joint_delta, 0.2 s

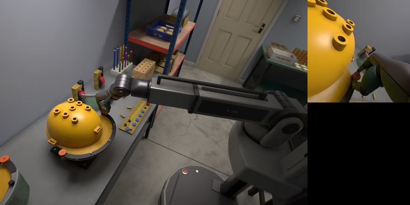R joints -18 88 143 -23 -61 42, 745 179 186, -3 0 -100, 95 -30 -3, 7, tips 15 29 121, 15 68 123, 7 33 70, -8 29 64, -17 31 56. Torso joints 689. Base. Camera 395 671 782, 18 -74 -65, -91 -37 18

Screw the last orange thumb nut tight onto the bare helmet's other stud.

R505499486502502495501t500499500i500500500m500500500r500500499l501500500 B500500500
